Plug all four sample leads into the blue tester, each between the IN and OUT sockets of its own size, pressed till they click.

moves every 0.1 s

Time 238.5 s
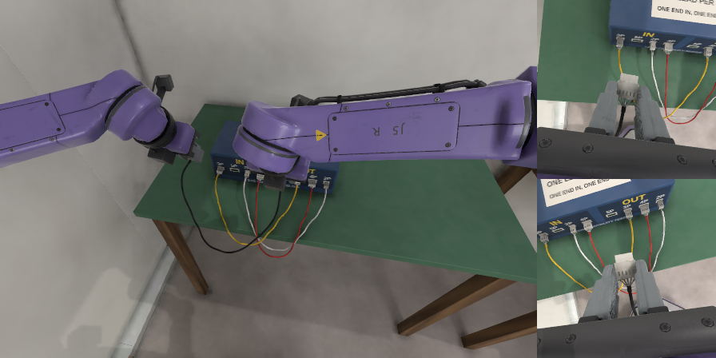C547 R508589337514585550596500473024e579525285 L458590353514586549596500473024e382543277

B500500500
hold
hold
hold
R505516507500499500500 L499515505500499500500
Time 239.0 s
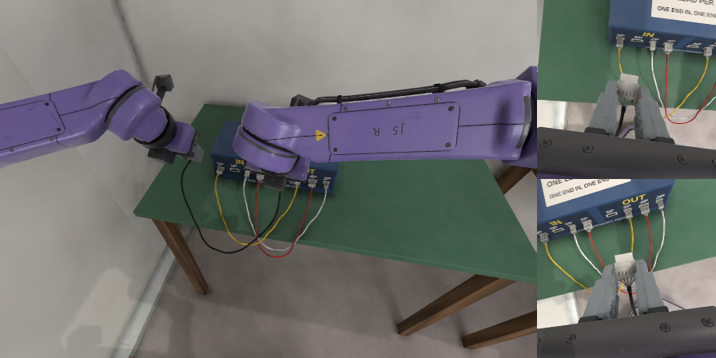C547 R508589337514585550596500473024e579525285 L458590353514586549596500473024e382543277

R511532514500498500500 L498532511500497500500
R516550522500497500500 L498550517500496500500
R516557527500496500500 L500557521501495500500
R511561529 L506560520501495500500
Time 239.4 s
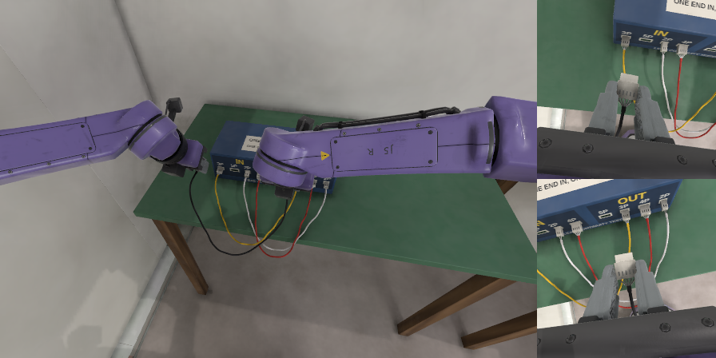C547 R513606345512586550597500477024e581532289 L458606359511586549597500478024e384547281

R503561531500497500500 L514560519501495500500
R491559533500497500500 L525558517501496499500
R484555536501497500500 L532555519501497499500
R485548537 L530548523501498499500
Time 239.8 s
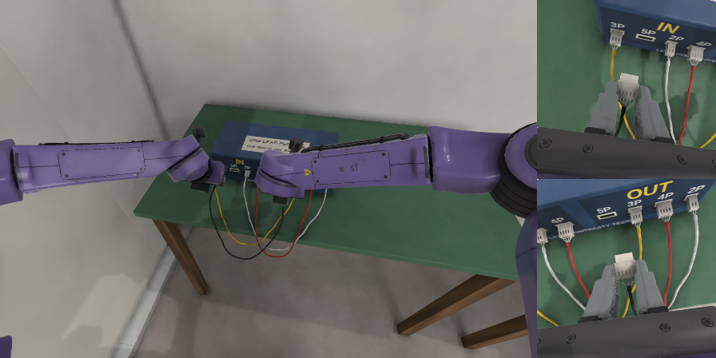C547 R511624355511586550598499479024e576545297 L464624364509586550598500482024e393551293

R490539535 L523539526
R497525527501499501500 L514524523
R500512519 L508512516501500500500
R501502510 L503502509
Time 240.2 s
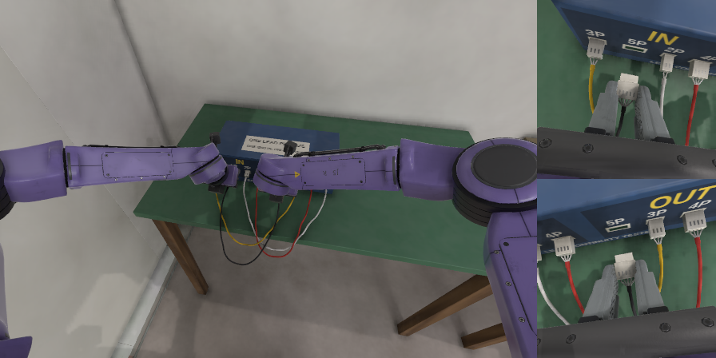C547 R509635365510585551598500481024e570554300 L471635372509586550599500483024e401556300

hold
R499499501500500500500 L500499501
hold
R500500500
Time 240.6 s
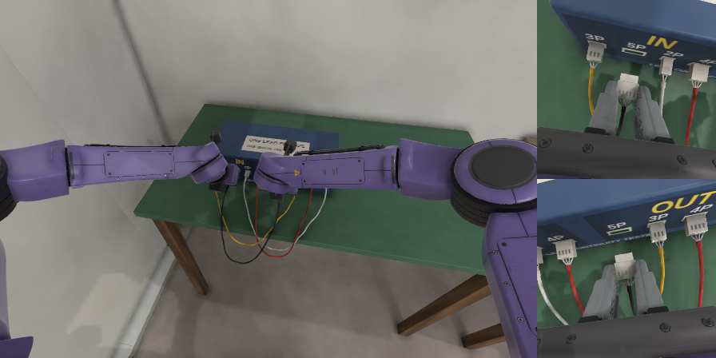C547 R509635366510585551598500481024e570554301 L471635373509586551599500483024e402556301

R501500500
R501499505 L502500505
R502499511 L503500511
R502500516501500500500 L503500516501500500500
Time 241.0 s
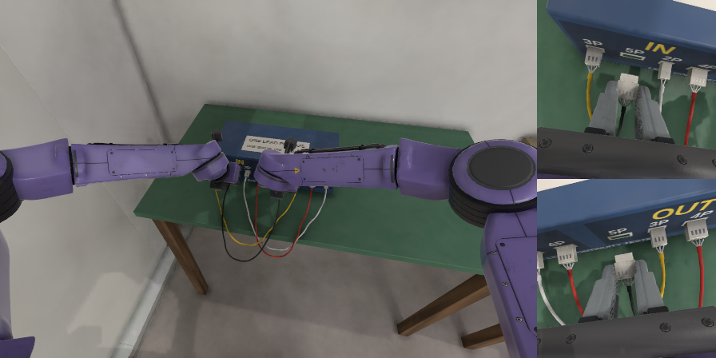C547 R509635368510585551598500480024e570555301 L471635375509586551599500483024e403556302

R503501517 L503500517
R503501515 L503499515
R503500513 L503499513
R502500512
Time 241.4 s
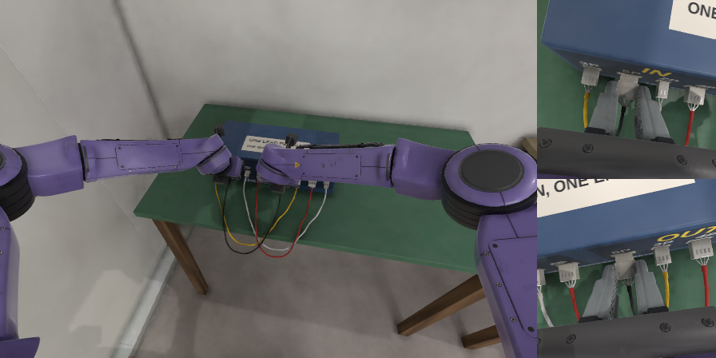C547 R510635374510585551598500480024e569557301 L472635381509585551599500483024e406557303

R502500512
R503501514
R503501515
R503502514
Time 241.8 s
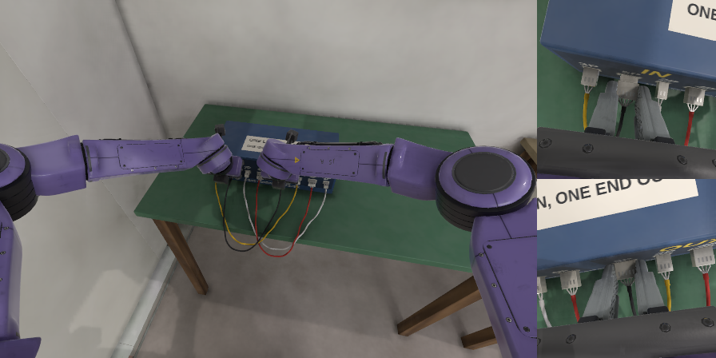C547 R510635376510586550598500480024e568558302 L472635381509585552599500483024e407558304

R502501510 L501500503
R501501506 L501501507
R501500502 L502501511
R501500501 L503502514
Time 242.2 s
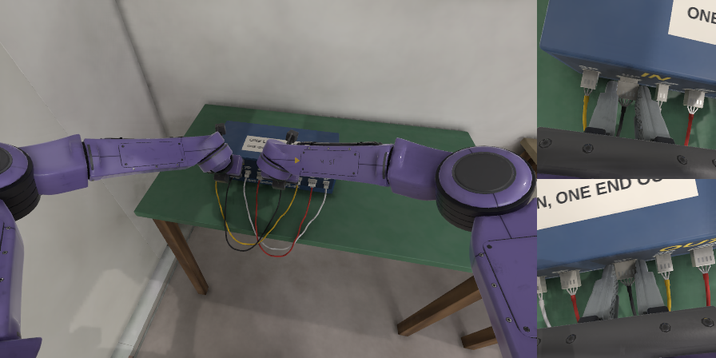C547 R511635376510585551598500480024e568558302 L473635382509586551599500483024e408558305

L503502514
L502502512
hold
L500501506
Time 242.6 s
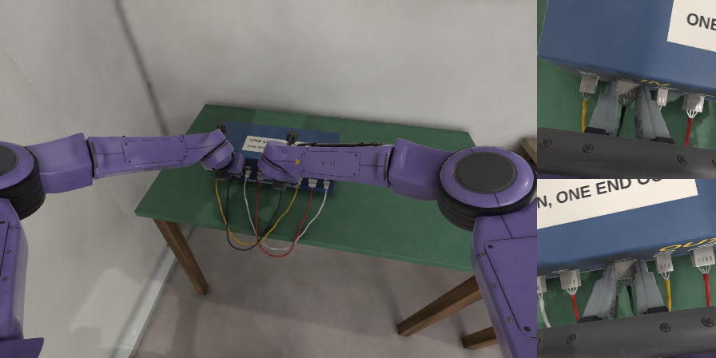C547 R511635376510585552598500481024e568558303 L473635384509586550599500483024e409558306

L500501502
L500500501
L500500501
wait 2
R500500500 L500500500
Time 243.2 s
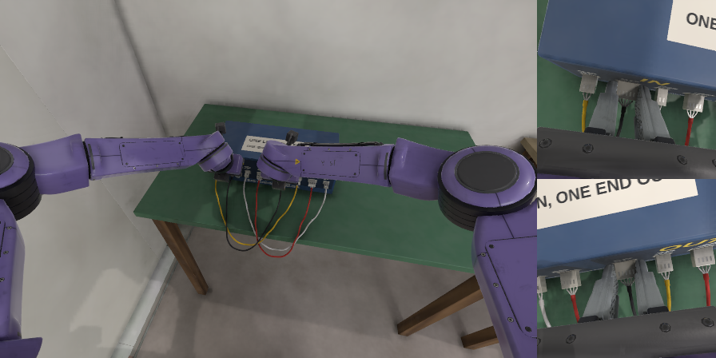C547 R510635375510585551598500481024e568557302 L473635383509585551599500483024e408558304

R500500498 L500500498
hold
hold
hold
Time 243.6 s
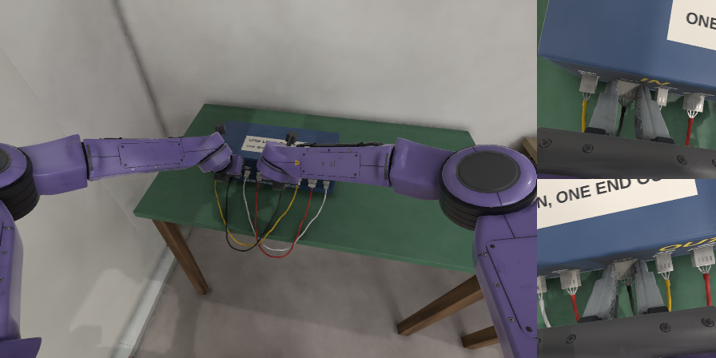C547 R510635375510585552598500481024e568557301 L473635382509585552599500483024e407558304

R500499498500500500510 L500500498500500500510
hold
hold
R500500499
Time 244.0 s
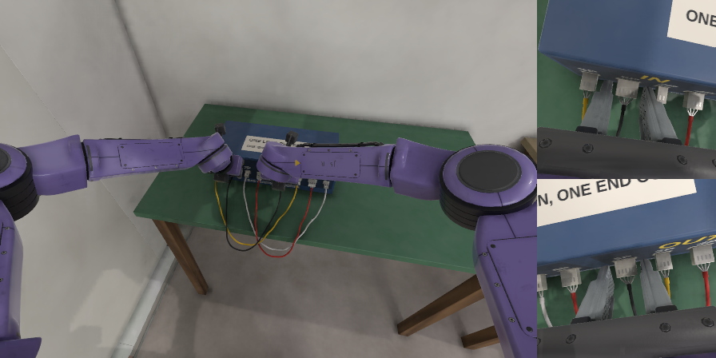C547 R510635375510585552598500481034e568557301 L473635382509585552599500483034e407558304

R500492497 L499492498
R499478493 L498477493
R502460486 L494460488
R506449478 L486448482
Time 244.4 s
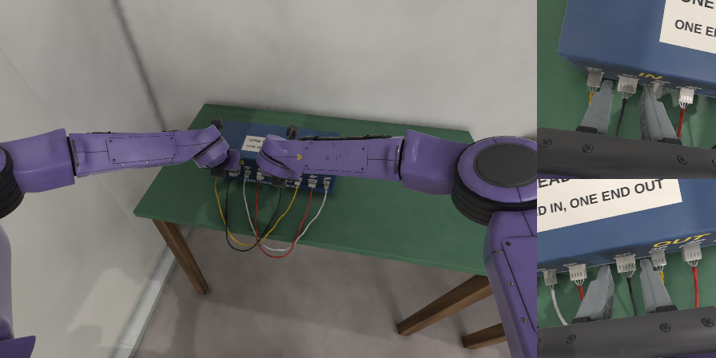C547 R510627372510585552598500481034e570553300 L471627379509585552598500483034e405554302

R513445473500500500526 L478445480500500500526
R519446470 L471446478
R522449469 L468449479
R523451469 L467452480
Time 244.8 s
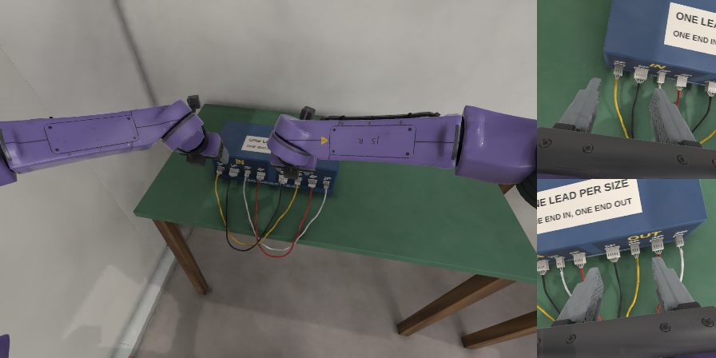C547 R517608362510585553598501481060e580540294 L462608372510585552598500483060e394547292

R520458473 L472459482
R515469479 L479470486
R509482487 L487482492
hold
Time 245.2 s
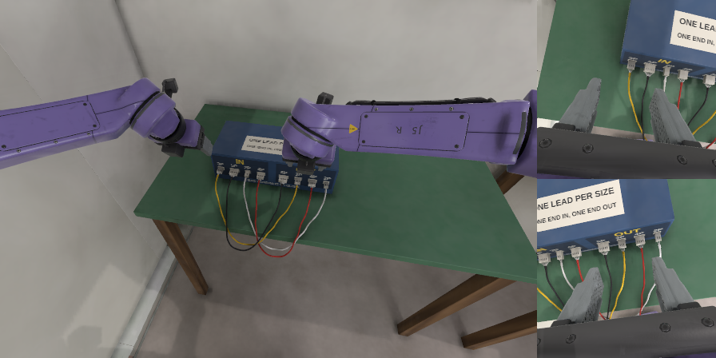C547 R522598355510585552598501481060e588533287 L455598368510585552598500483060e387544284

L498498500
hold
hold
hold
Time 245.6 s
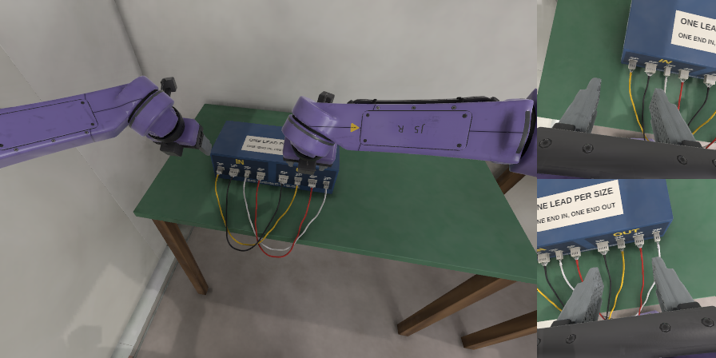C547 R522598355510585552598500481060e588533287 L454598368509585552598500483060e387544284

hold
hold
hold
R500499500
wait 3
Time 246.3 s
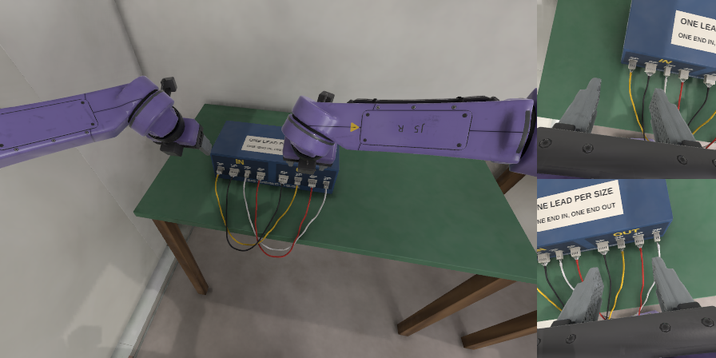C547 R522597355510585552598500481060e588533287 L454597368509585552598500483060e387544284

hold
hold
hold
hold
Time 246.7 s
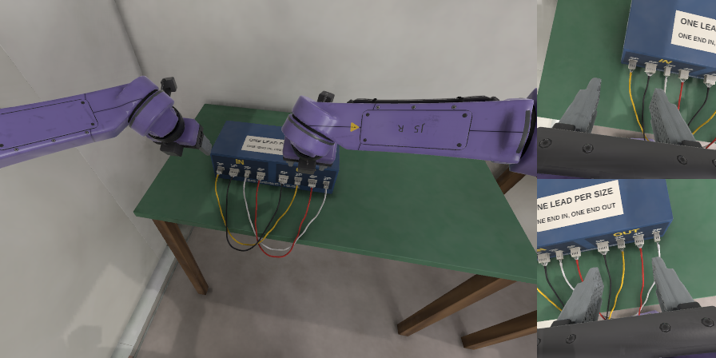C547 R522597355510585552598500481060e588533287 L454598368509585552598500483060e387544284

done
